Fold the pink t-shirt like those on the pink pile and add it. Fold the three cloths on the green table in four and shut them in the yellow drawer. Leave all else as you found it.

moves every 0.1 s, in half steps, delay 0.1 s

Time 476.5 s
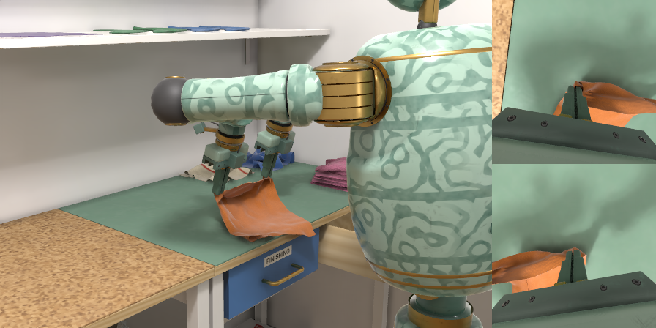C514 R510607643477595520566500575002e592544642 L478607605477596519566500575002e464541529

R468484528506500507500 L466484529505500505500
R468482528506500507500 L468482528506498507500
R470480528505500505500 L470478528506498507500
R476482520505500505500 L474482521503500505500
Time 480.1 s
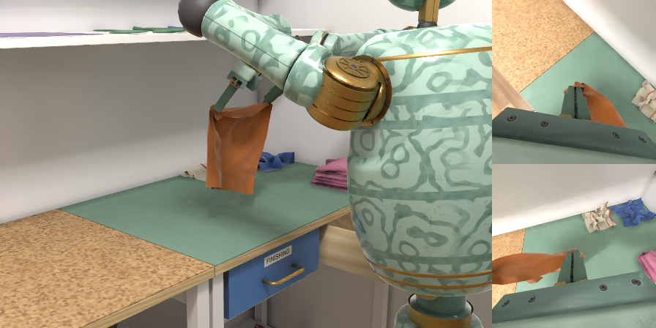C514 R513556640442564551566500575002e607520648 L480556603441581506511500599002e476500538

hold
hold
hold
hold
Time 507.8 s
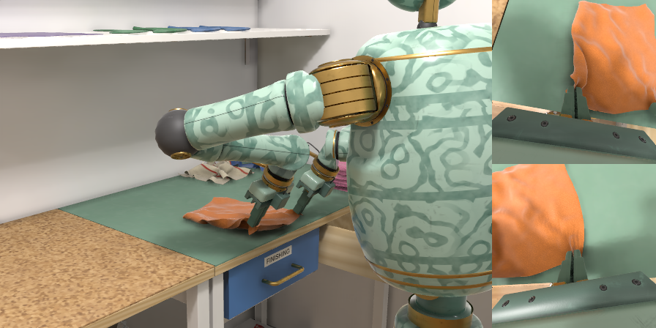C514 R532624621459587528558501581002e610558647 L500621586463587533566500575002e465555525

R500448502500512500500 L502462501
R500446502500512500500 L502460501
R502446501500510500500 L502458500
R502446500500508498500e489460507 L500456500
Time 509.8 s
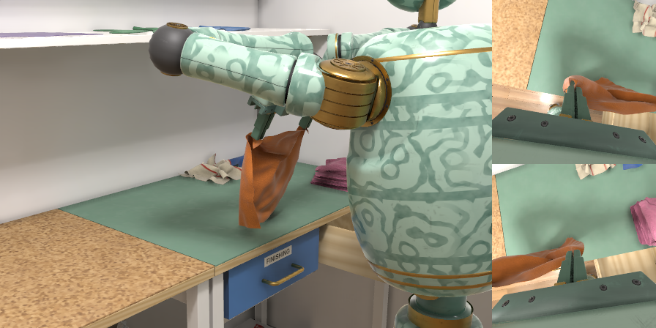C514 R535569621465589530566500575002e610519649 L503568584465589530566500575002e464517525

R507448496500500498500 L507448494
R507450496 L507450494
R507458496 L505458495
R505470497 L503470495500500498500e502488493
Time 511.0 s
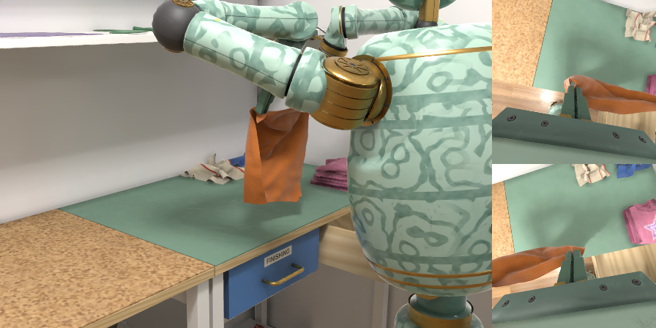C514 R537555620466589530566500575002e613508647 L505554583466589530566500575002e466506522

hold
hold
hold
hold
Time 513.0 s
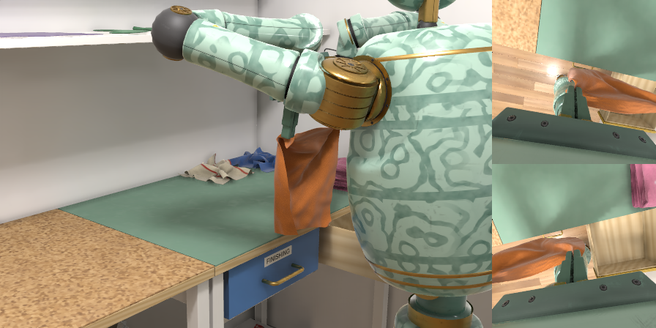C514 R553569606487599510566501575002e614511648 L519569568487599510566501576002e465511524

R502548500e492540508 L499548496500500500500e493540512
R502548501 L500546498
R502548501 L500546498
R502546500 L499546496
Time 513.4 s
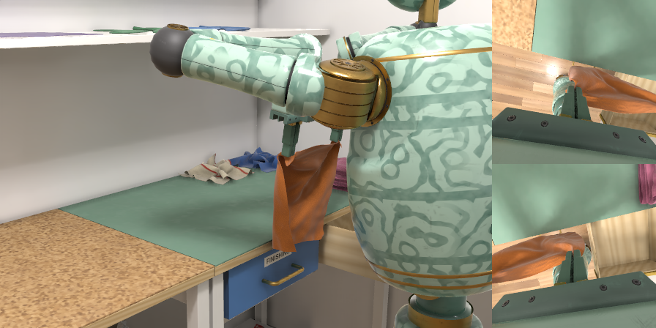C514 R553579606488599510566501575002e612519650 L520579568487599511565500576002e464519527

R502546500 L499546496
R499546502 L498546499
R494546510 L493546504
R489544515 L486544510
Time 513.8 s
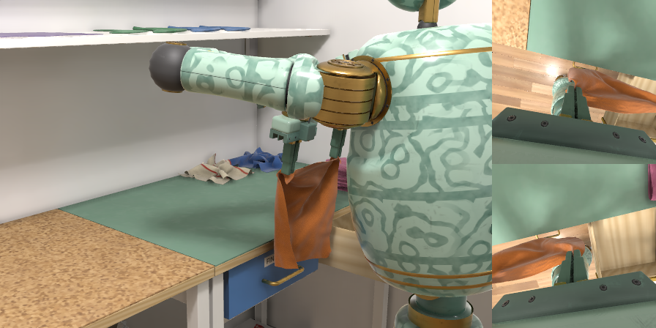C514 R552589606488599510566501575002e611526650 L519589569487599511565500576002e463527528

R484540518 L480540513
R478538520 L475538516
R476534522502500501500e494538499 L474534519e497540488
R475532526 L472532521500500502500
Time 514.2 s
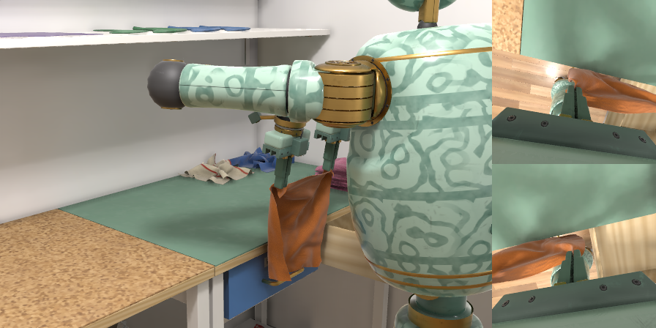C514 R548597610487599510566501575002e610534651 L514597572488599510565500576002e462535526

R474530529 L471530523
R472528527504500501500 L469528524501500504500
R470526528 L468526522
R470526530 L467526524503502503500
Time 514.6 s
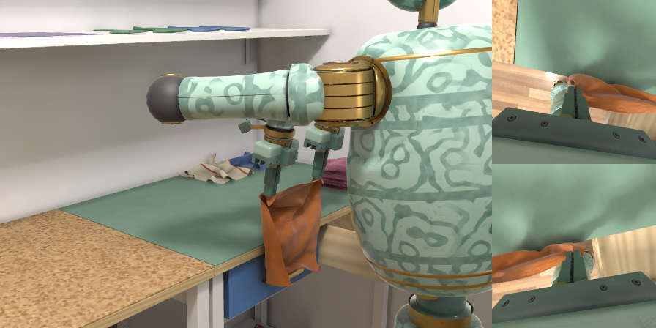C514 R542603616487598511566500575002e608539650 L508603578486598511565501576002e462541524

R470524530502500501500 L465524525
R470522530 L465522525
R469518532502500501500 L465520527500500502500
R467516533 L463518527501500504500
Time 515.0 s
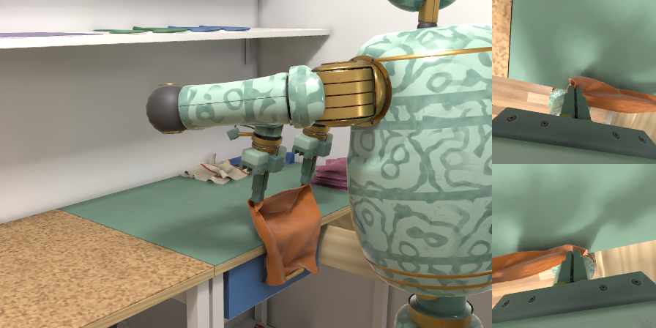C514 R536608621486598511566501575002e606543649 L502607583486598512565500576002e462544523

R467516533504500501500 L463514527
R467512533505500503500 L463512527
R467506535 L462508530503500503500
R467504535505500503500 L462504530
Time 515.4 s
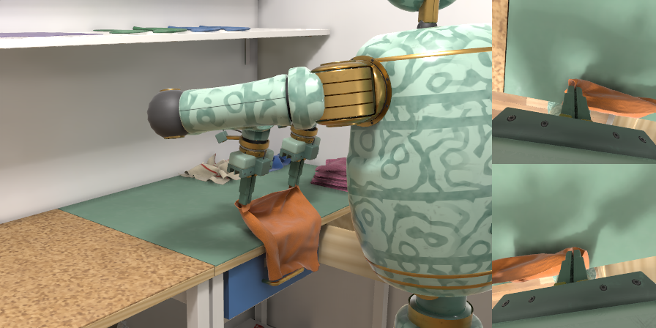C514 R527610628484598512566501575002e602546647 L494610590485598513565500576002e462547524

R465500535505500503500 L460500530503502505500
R465496535505500505500 L460496530504502507500
R465492535505500505500 L459494528504500507500
R465492535507502504500 L459492528504500507500
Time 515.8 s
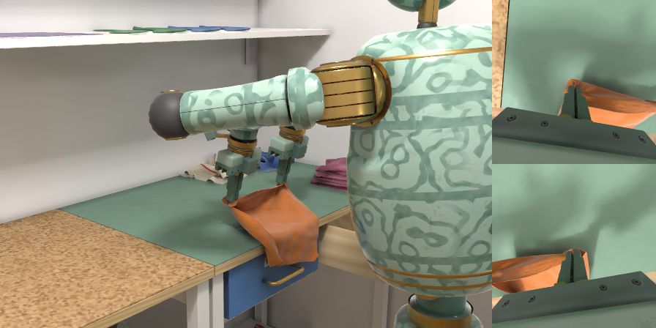C514 R519610635481597515565501576002e599547645 L486610597482597516565500576002e463547525

R465490535507502504500 L460490530504500507500
R465488535507500504500 L460488530504500507500
R466488537506500507500 L462488530504500507500
R465488535506500507500 L461488528504500507500
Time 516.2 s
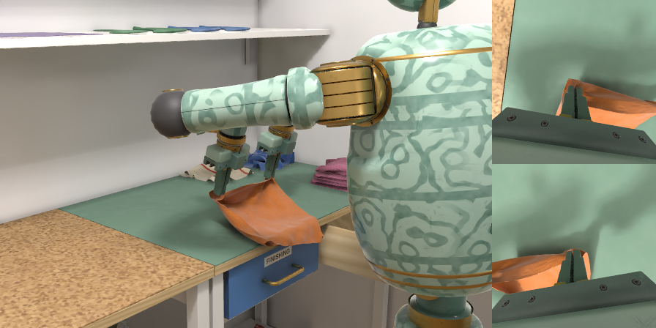C514 R512608642478596518566501575002e595547643 L478608604478596519565500576002e464547527

R467486535507500504500 L459486528504502507500
R467482533507500504500 L461482528504502507500
R467480535508500506500 L461480528506500507500
R471480534508500506500 L465480527506500507500
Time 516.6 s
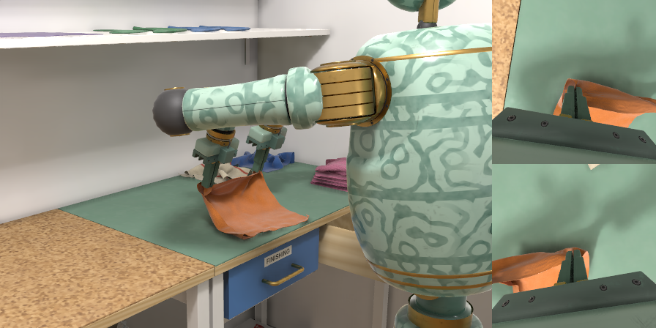C514 R504605648474594521565501576002e590546641 L471604611475594522565500576002e464546529

R475482526507502504500 L470482522504500507500
R484486518 L477486514
R493490512504500501500 L487492505501500504500
hold
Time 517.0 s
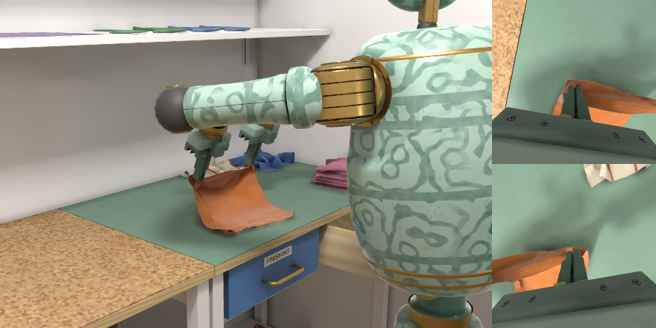C514 R500602652472593524566501575002e587545639 L467601614472593525565500576002e465545531

hold
hold
hold
R504490501 L499494494
R507480496502500501500 L502484491
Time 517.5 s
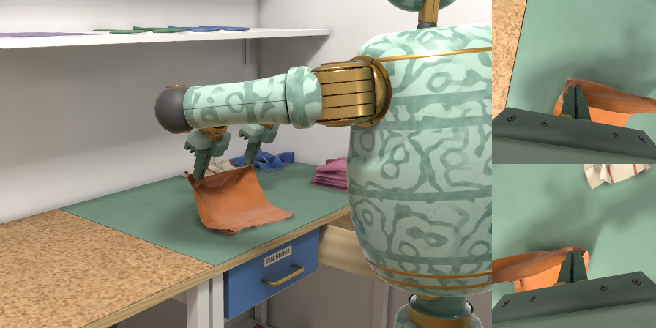C514 R500601652472593524566501575002e588545639 L467601614472593525565500576002e465545530

R510468491 L507474488500500502500
R512458489502502501500 L510470483501500504500
R511454487504502501500 L510468481
R513454485 L510468481
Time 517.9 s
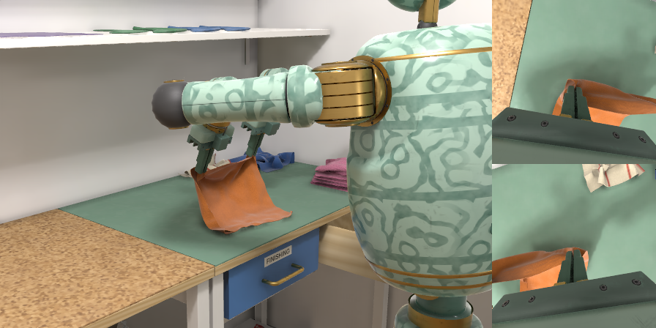C514 R502593649470592525566501575002e590541641 L469595611470592526565500576002e463542528

R515456484502500501500 L512468483500500502500
R514456482502500501500 L514468480501500504500
R514456480 L516468480
R513456478502500501500 L516470480500500502500
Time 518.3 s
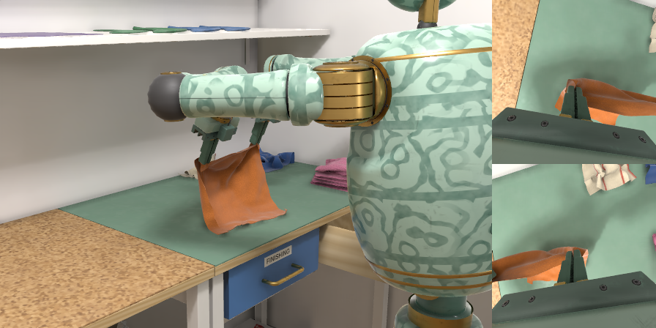C514 R505584645469591526566500575002e592535643 L472588607469591526565500576002e462537526

R513456478 L513470478
R513458476502500501500 L515472478500500502500
R514460474 L517472477
R514460474502500501500 L517472475500502502500
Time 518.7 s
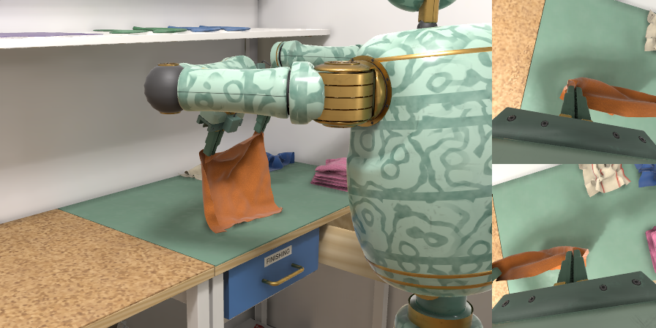C514 R507576640468591528566500575002e594531644 L475583603468591527565501576002e461534523

R514462474 L517472475
R514462472 L517474475500500502500
R515462470502502500500 L516476473
R515464468 L518476471
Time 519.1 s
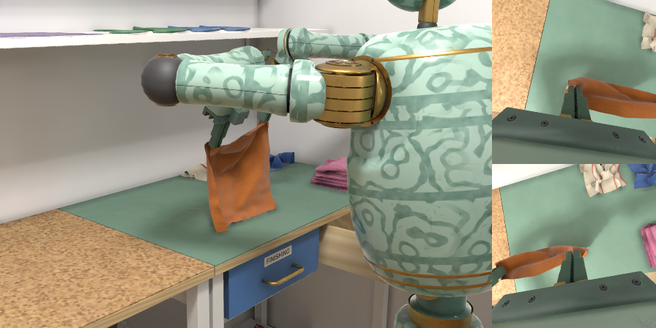C514 R510568634467590529566500575002e595525644 L478577598467590528566501575002e461530520

R515464468500500502500 L517476469500500500500
R515464468 L517476469502500501500
R515466468 L517478469
R514468466502500500500 L517478469
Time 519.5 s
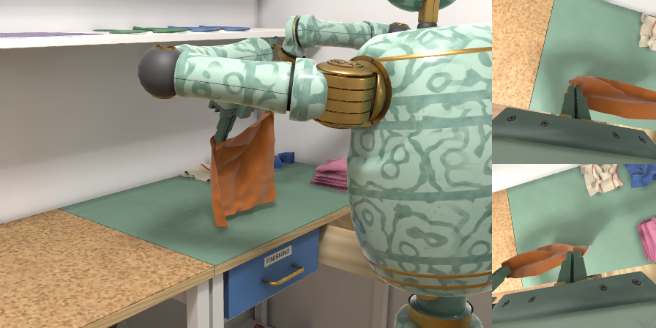C514 R514559626467590529566500575002e596516643 L482571591466589529566500575002e460525515

R514468464502500501500 L517480467
R514470466 L517480469500500502500
R514476472 L514484474
R511484479 L510488481
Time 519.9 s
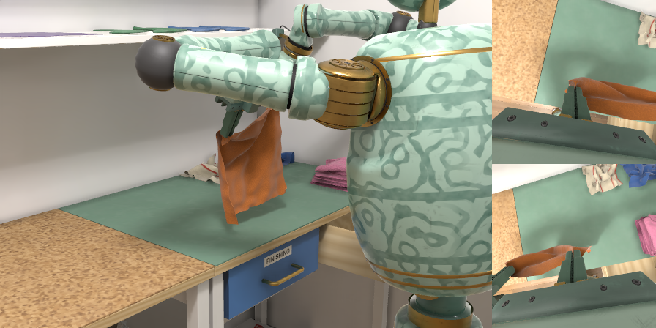C514 R517553619466589531566500575002e596510641 L486567584465589530566501575002e460521512

R505492488 L506494490
hold
R500498500
hold
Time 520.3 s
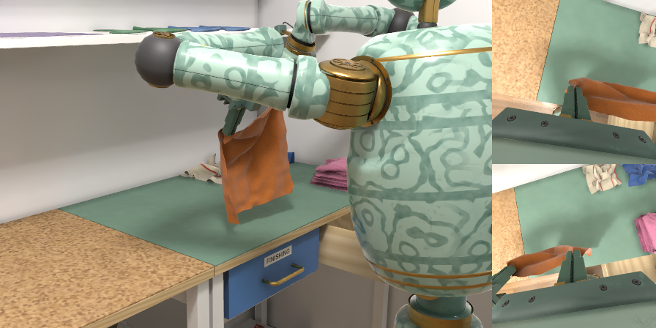C514 R517552618466589530566500575002e596508640 L486567583465589529566501575002e460521511

hold
hold
hold
hold
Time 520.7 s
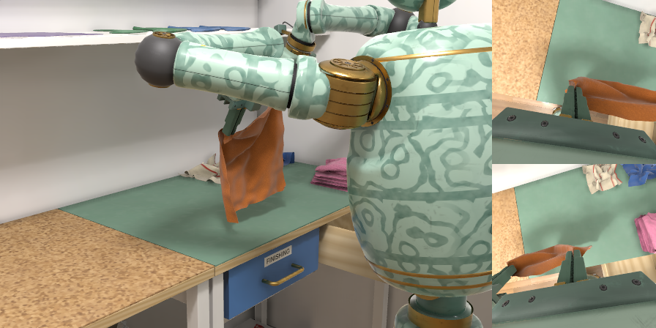C514 R517552618466589530566500575002e596508640 L486567583465589529566501575002e460521511

hold
hold
hold
hold
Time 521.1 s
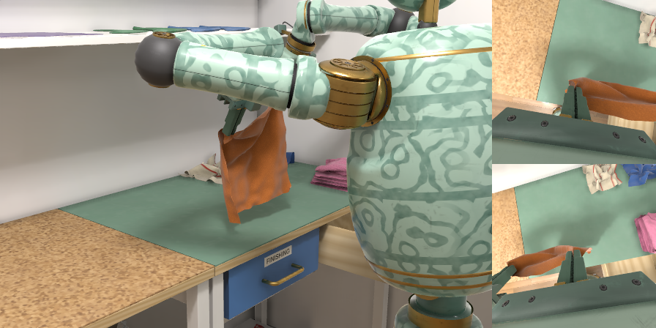C514 R517552618466589530566500575002e596508640 L486567583465589529566501575002e460521511

hold
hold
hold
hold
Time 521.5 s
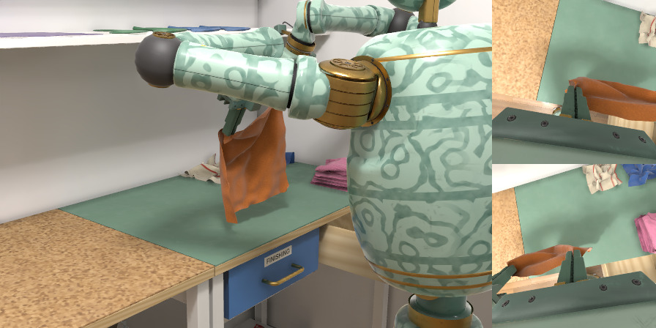C514 R517552618466589530566500575002e596508640 L486567583465589529566501575002e460521511

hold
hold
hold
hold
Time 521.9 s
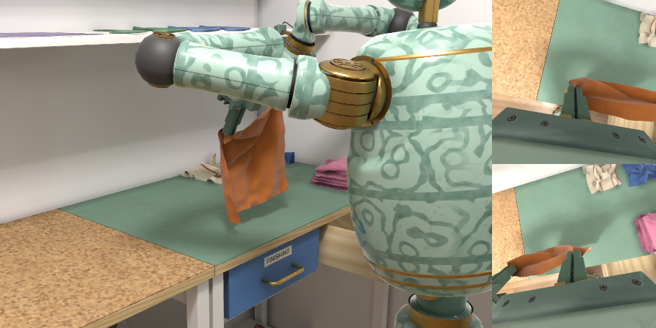C514 R517552618466589530566500575002e596508640 L486567583465589529566501575002e460521511

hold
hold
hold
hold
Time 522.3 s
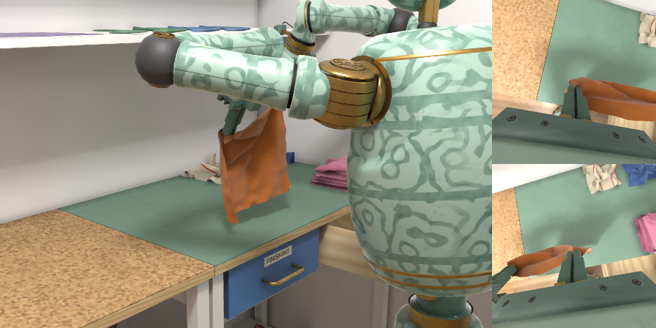C514 R517552618466589530566500575002e596508640 L486567583465589529566501575002e460521511

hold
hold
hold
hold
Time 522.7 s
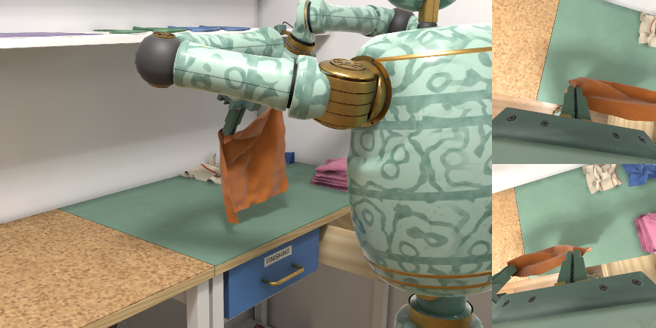C514 R517552618466589530566500575002e596508640 L486567583465589529566501575002e460521511

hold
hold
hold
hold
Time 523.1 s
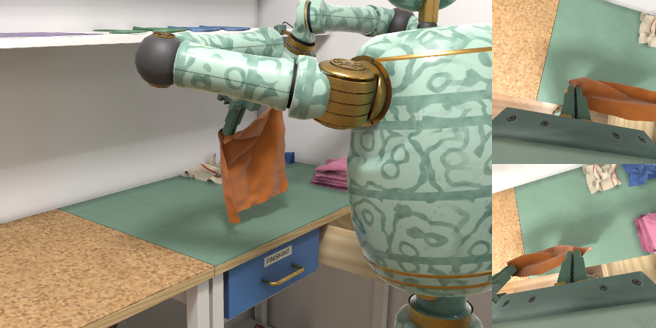C514 R517552618466589530566500575002e596508640 L486567583465589529566501575002e460521511

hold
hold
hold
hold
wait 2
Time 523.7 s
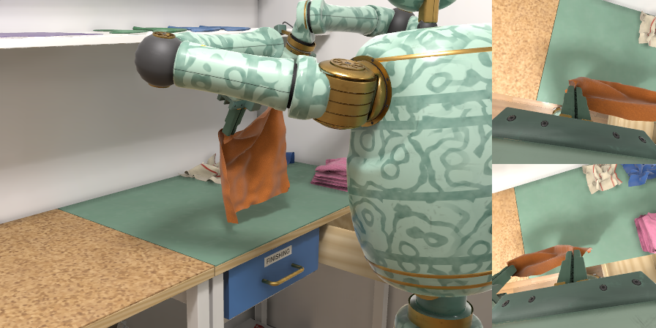C514 R517552618466589530566500575002e596508640 L486567583465589529566501575002e460521511

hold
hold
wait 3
R501504496 L501504496
R502510491 L504510493
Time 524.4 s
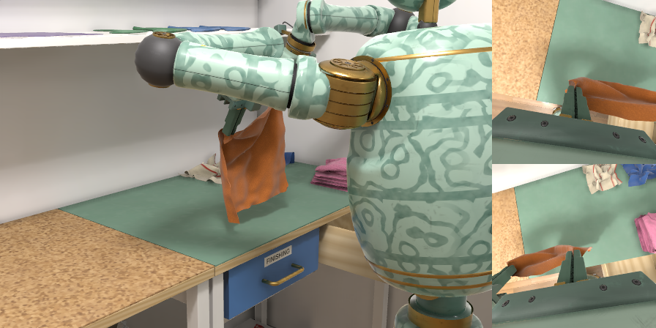C514 R517552618466589530566500575002e596508640 L486567583465589529566501575002e460521511

R503518487 L506518490
R505522486500498502500 L505524488
R505524488 L507528488
R506524492 L508528492
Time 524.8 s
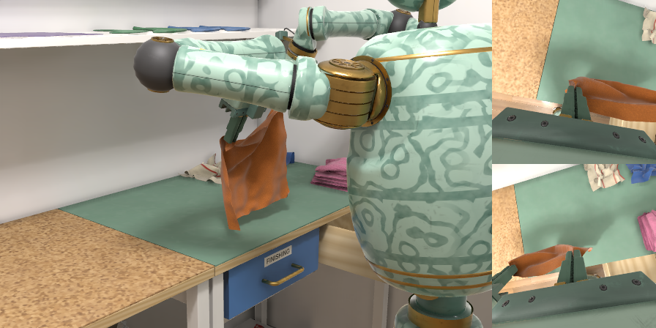C514 R518557615465589530566500575002e596510641 L488572581465589530566501575002e459523510

R510524500 L510526500501500498500
R512522507 L512522507
R514516515 L516516515
R517512521 L517512521
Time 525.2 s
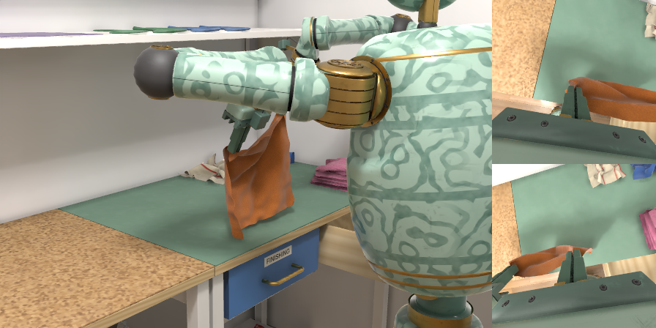C514 R520562617465589530566500575002e598513643 L490577582466589530566500575002e459526513

R518510524 L518510523
R518508524 L518508523
R518508523 L518508523
R518508523 L518508523e510506535
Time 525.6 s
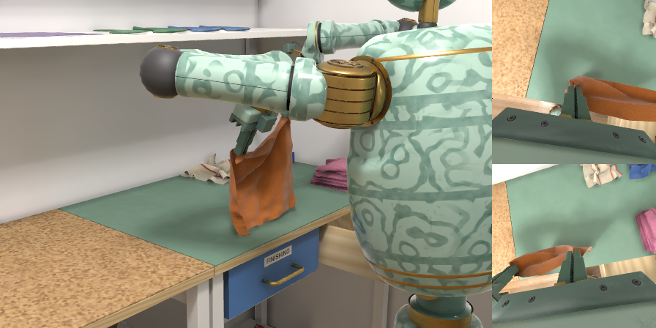C514 R524564622465589530565500576002e603516646 L494580587466589530566500575002e461527520

R516512525500500498500 L516510523e510510533
R514514523 L513510521e509514529
R509516522 L509512522e508512525
R505516521 L505512521
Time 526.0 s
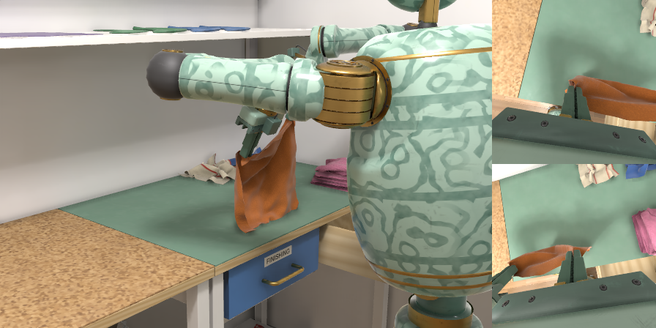C514 R527567627466589530565500576002e607519648 L497582592466589530566500575002e463529527

R501518522 L501512522
R497520523 L497514521500500498500
R495518524500500498500 L495512522
R495518522 L493510520
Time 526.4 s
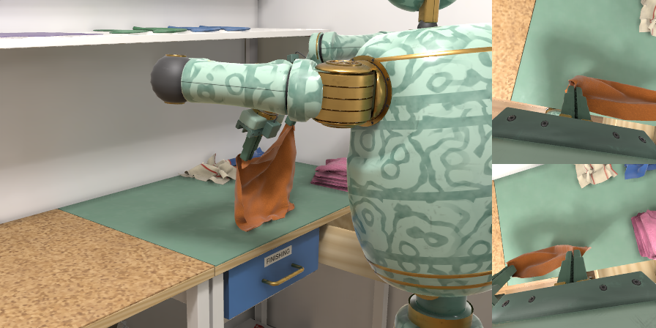C514 R526571632466589529565500576002e609522649 L496585597467590529566500576002e463531529

R496514517e503522503 L495508515
R496510511 L498506511500502500500
R499504504 L499502506
R500500500
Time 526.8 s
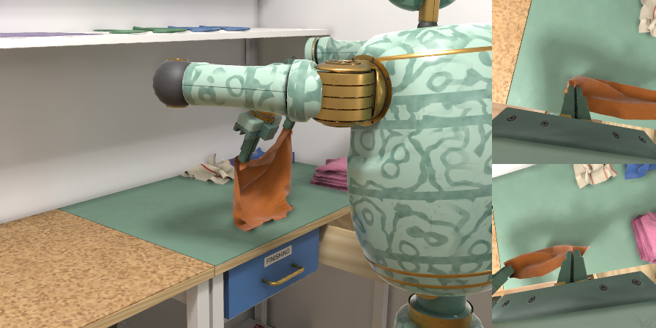C514 R525574635467590529565500576002e609527650 L495587600467590529566500575002e464533531

L500500498
hold
hold
hold
R497506503498500500500 L497504503498498500500
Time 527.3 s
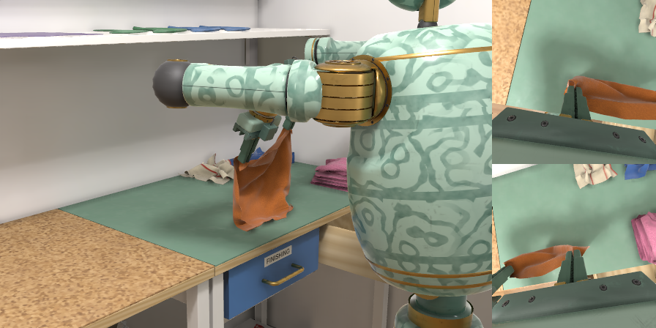C514 R525574635467590529565500576002e609527650 L495587600467590530566500575002e464533531

R492516508 L491510506
R487526513 L488516509
R483532514500498498500 L482520510500498498500
R481534517 L480522511
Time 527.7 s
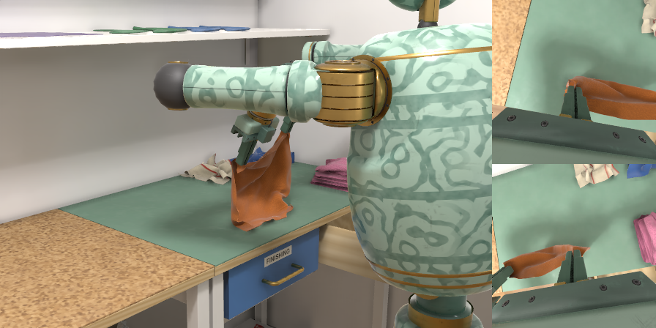C514 R523578637467590528565500576002e608531650 L493590602467590528565500576002e464536531

R479534517498498499500 L480524513500498498500
R479532517 L480522513
R479532517500498500500 L480522513500498500500
R479532517500498500500 L478522511500496500500
